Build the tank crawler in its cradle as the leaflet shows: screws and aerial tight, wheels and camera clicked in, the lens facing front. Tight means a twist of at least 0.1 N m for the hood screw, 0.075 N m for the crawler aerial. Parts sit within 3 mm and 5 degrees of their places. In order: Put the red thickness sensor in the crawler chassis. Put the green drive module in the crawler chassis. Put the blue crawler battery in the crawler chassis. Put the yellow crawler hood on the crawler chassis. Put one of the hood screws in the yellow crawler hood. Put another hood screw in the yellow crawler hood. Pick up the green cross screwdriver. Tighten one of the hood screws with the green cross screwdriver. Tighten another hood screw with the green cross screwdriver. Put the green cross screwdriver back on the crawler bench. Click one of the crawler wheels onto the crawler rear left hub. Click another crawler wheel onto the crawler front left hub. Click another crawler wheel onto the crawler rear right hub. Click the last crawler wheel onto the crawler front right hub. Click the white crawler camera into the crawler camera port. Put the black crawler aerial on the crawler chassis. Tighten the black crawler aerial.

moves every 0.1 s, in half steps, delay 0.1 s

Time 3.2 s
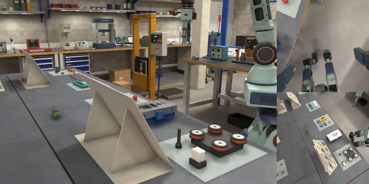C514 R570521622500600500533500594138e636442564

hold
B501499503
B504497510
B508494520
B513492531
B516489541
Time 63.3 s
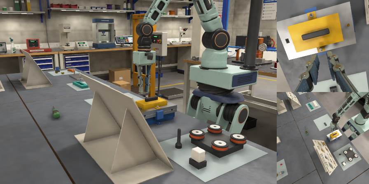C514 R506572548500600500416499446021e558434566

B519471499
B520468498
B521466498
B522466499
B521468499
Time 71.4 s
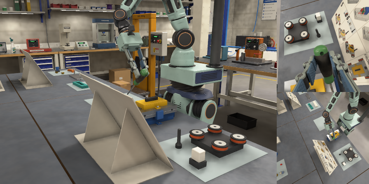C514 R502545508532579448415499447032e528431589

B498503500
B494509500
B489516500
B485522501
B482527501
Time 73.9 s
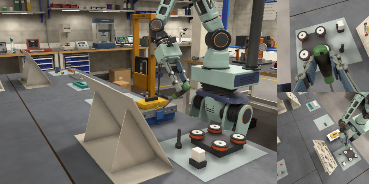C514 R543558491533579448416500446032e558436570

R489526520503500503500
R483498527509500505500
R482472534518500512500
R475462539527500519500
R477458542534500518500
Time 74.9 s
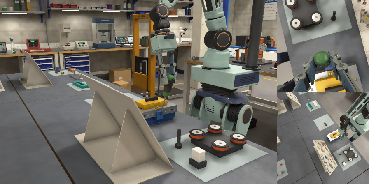C514 R532552510513597480415500447031e576429567

R486494519512500508500
R496498506506500504500
hold
hold
R495500509511500506500
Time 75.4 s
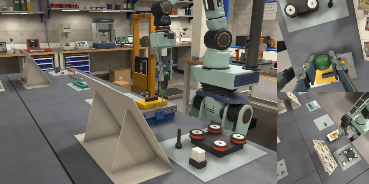C514 R529550514506599489415500447031e579428566

R492498516520500511500
R492498516521500513500
R493498514518500512500
R495500509512500508500
R499498503
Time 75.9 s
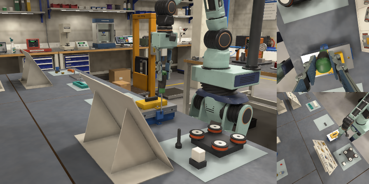C514 R527550517498600502415500447031e580428564

R501492497
R504480494
R504460494
R499444503
R486446523497500497500
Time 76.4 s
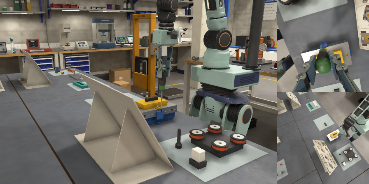C514 R527545517497600504415499447031e582427565

R474462541494500496500
R475488539494500496500
R484510524
R493514509
R499506503500500500500
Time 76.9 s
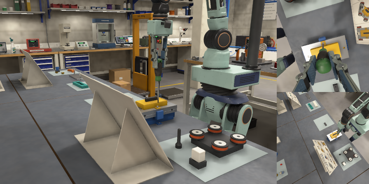C514 R522538524499600500415500447031e586426569

hold
hold
R498502501499492498500
R498506501499484498500
R497508499499482498500
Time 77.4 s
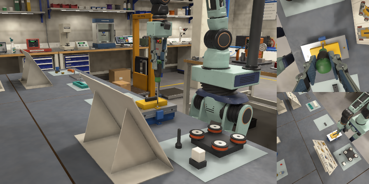C514 R522539525500600500417500445031e585426569

R499508498500482500500
R500510500
R502512499500496500500
R505508496
R508504492499504498500
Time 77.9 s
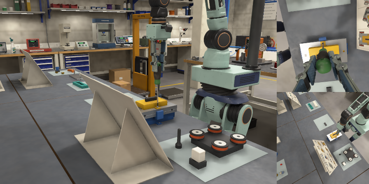C514 R522542525500600500424500435031e583427568

R505502491499528498500
R502502495497554499500
R497502497497580499500
R495502498497598499500
R495502498497604499500
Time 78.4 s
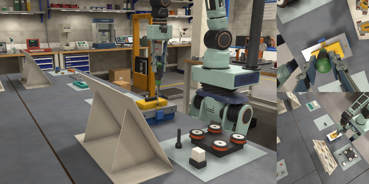C514 R522542524500600500405500469031e583427567

R494502500498604501500
R494502500498606501500
R494502502498606501500
R494502502498606501500
R495502504499606503500
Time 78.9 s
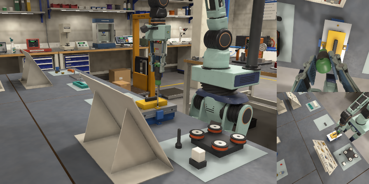C514 R521542524500600500422500563031e583427566

R495502504501606502500
R496502506501606502500
R499502507501608502500
R501502508501606502500
R500502506501606502500
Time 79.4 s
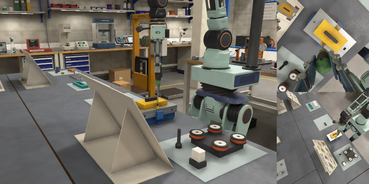C514 R521542525500600500513500599031e584427566

R502502506501606502500
R502502506503606501500
R504502505503606501500
R506502504503604501500
R505502502503602501500
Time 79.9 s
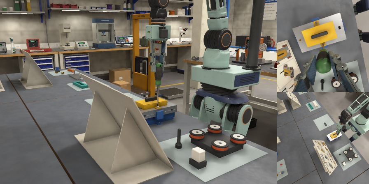C514 R521542526500600500592500540031e585427566

R505502502502588499500
R503502501502568499500
R503502501502538499500
R501500502
R501492502502502499500
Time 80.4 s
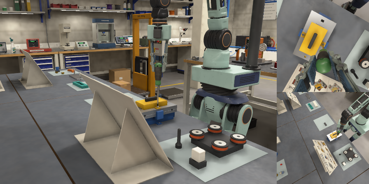C514 R523542526499600500596500471031e587426566

R501484502502496499500
R498486501502472499500
R496496500502442499500
R495500498500416500500
R495500498500398500500
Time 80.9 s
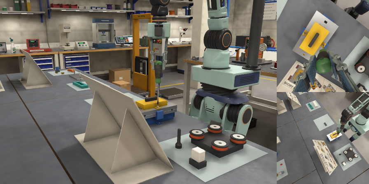C514 R522540527500600501600500492031e587426566

R495500498500392500500
R495500498500390500500
R494500496498390501500
R496498495497390499500
R498498494500390500500
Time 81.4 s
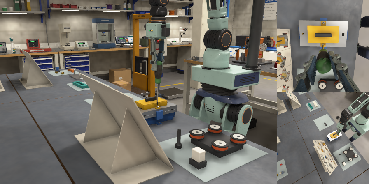C514 R521540526499600500558501581031e586426566

R498500494500388500500
R500500494500390500500
R500500494500390500500
R502500495500390500500
R505500496500388500500
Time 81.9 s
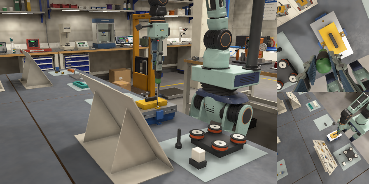C514 R520540524499600499458500591031e585427566

R505500496500388500500
R506498498500388500500
R506498498500390500500
R506500500500390500500
R506500500500390500500
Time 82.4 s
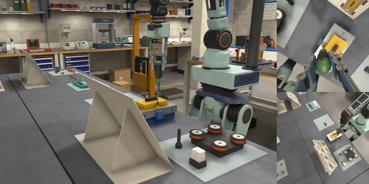C514 R522540523500600499400500507031e584427567

R505500502500388500500
R504498505500390500500
R506498504500392500500
R504500505500408500500
R503500503500430500500
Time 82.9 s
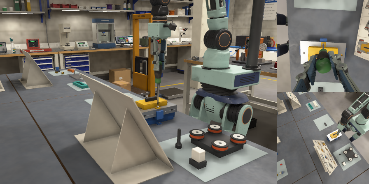C514 R523540524501600500444500417031e585426568

R501500502500462500500
R500500500500486500500
hold
hold
R498504501
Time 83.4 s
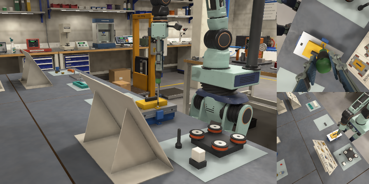C514 R523540524500600500475500403031e585426568

R498510501
R498512501498500501500
R500510500498504501500
R499504498500528500500
R498502496500558500500
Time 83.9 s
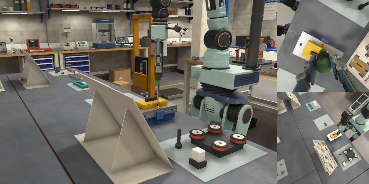C514 R523542525500600500474500403031e584427568

R497502497500584500500
R497502497500602500500
R495502498500610500500
R495502498500612500500
R496502500501610502500
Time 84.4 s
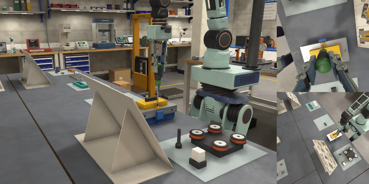C514 R522542524500600500412500452031e584427567

R496502502501610502500
R494502502500610500500
R494504502500610500500
R495504504500610500500
R498504505501612502500
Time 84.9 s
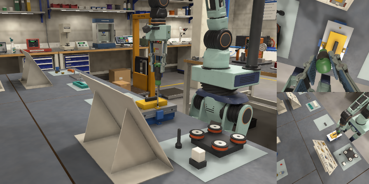C514 R521542524500600499415500553031e584427566

R498504505503610501500
R498504505502610499500
R499504507502612499500
R500504506502612499500
R502504506503610501500
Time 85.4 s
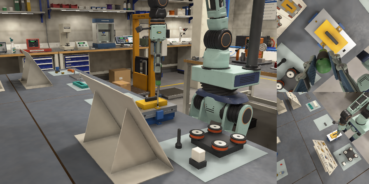C514 R521542525500600500506500600031e584427565

R504504505503610501500
R504504505502610499500
R504504505502610499500
R505504502502610499500
R507504501502608499500
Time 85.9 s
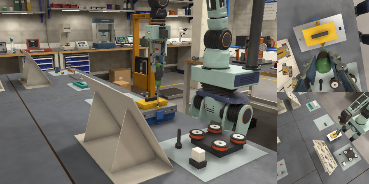C514 R521543526500600500590500543031e585427565

R506504500502592499500
R504504500502570499500
R503504501500538500500
R501502502500514500500
R500494500
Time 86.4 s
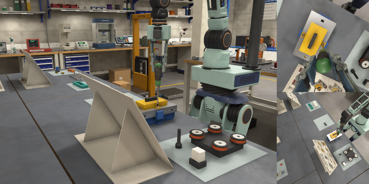C514 R522543526500600500596500471031e587426565

R499486498502494499500
R500486500502470499500
R498494501500442500500
R496500500500416500500
R496500500500400500500
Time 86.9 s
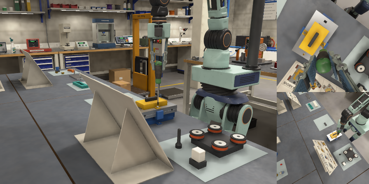C514 R522540526500600501600500492031e587426565

R496500500500392500500
R495500498499390498500
R495500498499388498500
R496500495500388500500
R498498496498390501500
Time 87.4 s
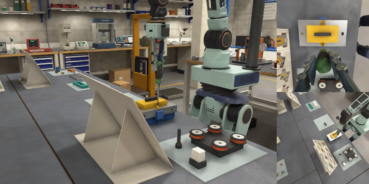C514 R521541526500600501559499581031e586427565

R500498496500388500500
R500500494500390500500
R500500494500390500500
R500500496500390500500
R503500497500388500500
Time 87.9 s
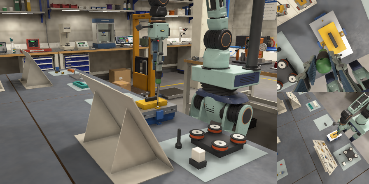C514 R521541524500600500458500591031e585427565

R505500496500388500500
R504500498500388500500
R504498498500390500500
R504498500499390498500
R506500500500390500500
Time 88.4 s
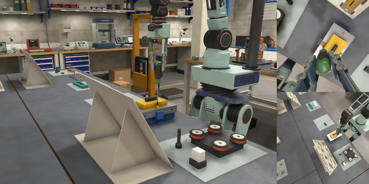C514 R522541524499600500400499507031e585427566

R504500500500390500500
R505500502500390500500
R503500503500392500500
R502500504500408500500
R502500504500430500500
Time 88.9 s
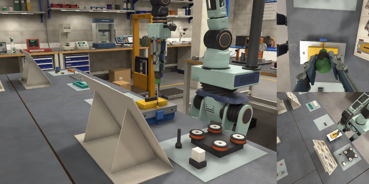C514 R523541524500600500444500417031e585426567

R501500502500460500500
hold
hold
R503508501500500500500
R504514500500504500500
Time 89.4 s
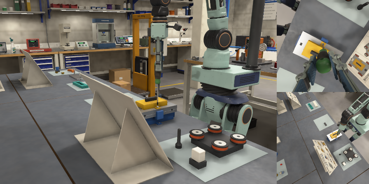C514 R523541524500600500475500403031e585426568

R501512497500528500500
R498504496500556500500
R498502496500582500500
R497502497500602500500
R495502498500610500500
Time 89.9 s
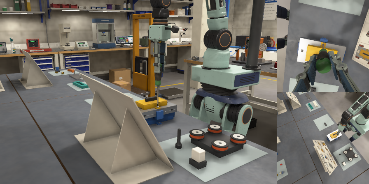C514 R523543524500600500440500420031e585427567

R493502499500612500500
R494502500500612500500
R494502500500610500500
R494502502500612500500
R494502502500610500500
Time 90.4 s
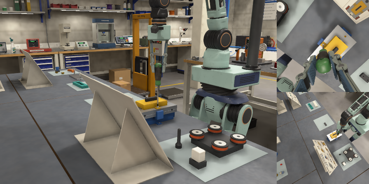C514 R522543524500600499401500514031e584427566

R497502503502610499500
R497502503503612501500
R498502505502612499500
R499502507500610500500
R500502506500610500500
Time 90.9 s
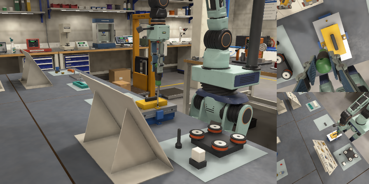C514 R521543524500600500464500593031e584427565

R502502506502610499500
R502502506502610499500
R502502506502610499500
R505502507502612499500
R506502504502612499500
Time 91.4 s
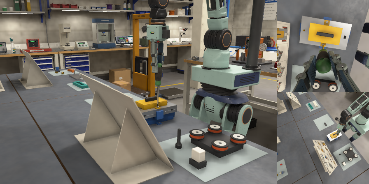C514 R521543526500600500564500577031e585427564

R508502503502610499500
R507502501502608499500
R504502500501592497500
R504502500501570497500
R504502498502540499500
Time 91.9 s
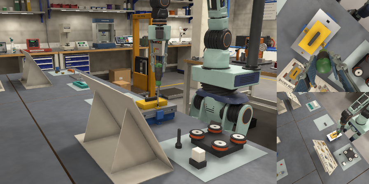C514 R522543526500600500599500488031e587427564

R502500499
R501494502499502498500
R501486502499496498500
R500486500502472499500
R496494500502442499500
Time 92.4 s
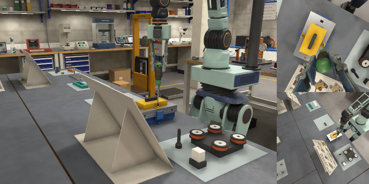C514 R523541527500600500596500471031e588426565

R493500499500416500500
R496500500498400501500
R496498500500392500500
R495498498500388500500
R494500496500390500500
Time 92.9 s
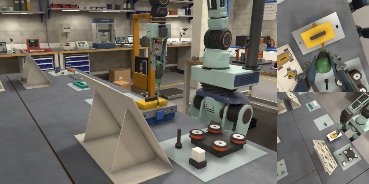C514 R522541527500600500587500550031e587426565

R496500495500390500500
R498500494500390500500
R498500494499390498500
R500498494499388498500
R502498495500390500500
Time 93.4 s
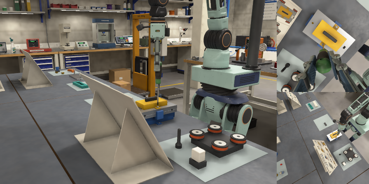C514 R521541525500600500499500600031e585427565

R503500497500390500500
R503500497500390500500
R504500494500388500500
R505500496500390500500
R506500498500390500500
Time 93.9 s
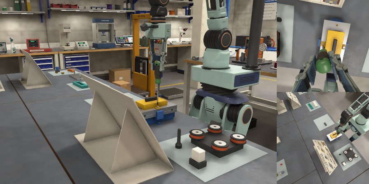C514 R521541524500600500412500548031e585427565

R504500500500388500500
R505498502500388500500
R505498502499388498500
R505500502499390498500
R505500502500392500500
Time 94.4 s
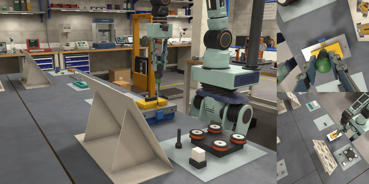C514 R523541524500600500416500446031e585426567

R504500505500406500500
R502500504500430500500
R501500502500462500500
R500500500500486500500
hold
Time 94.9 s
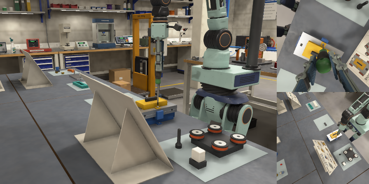C514 R523541524500600500474500403031e586426567

hold
R500504500
R500510500
R500512500498500501500
R500510500498504501500
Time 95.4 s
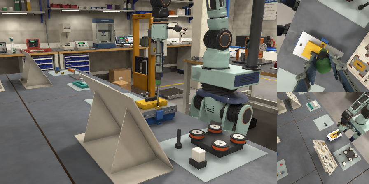C514 R523542524500600500475500403031e585426567

R499504498500528500500
R497504497500556500500
R497504497500584500500
R495504498500604500500
R495504498501612502500
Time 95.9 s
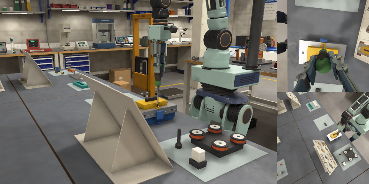C514 R523543524500600499432500427031e585427566

R495504498501612502500
R494504500501612502500
R492504501500612500500
R493504503502612499500
R494504502503612501500
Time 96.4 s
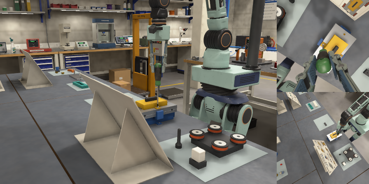C514 R521543524500600499403500523031e584427565

R496504506503614501500
R496504506500612500500
R499504507502614499500
R500504506502612499500
R500504506502612499500
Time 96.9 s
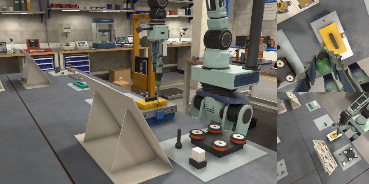C514 R520543525500600500474500596031e584427564

R500504506502612499500
R502504506502614499500
R504504505502612499500
R507504506500612500500
R506504504500612500500
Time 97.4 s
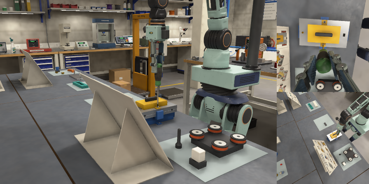C514 R521543526500600500571500570031e585427564

R507504501500612500500
R506504500501610497500
R504504500499594498500
R504504500499572498500
R504504498500542500500
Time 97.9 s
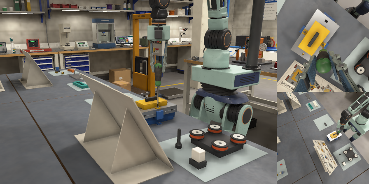C514 R522543527500600500598500482031e587427564

hold
R500496500
R500488500499496498500
R498488501499472498500
R496494502500444500500
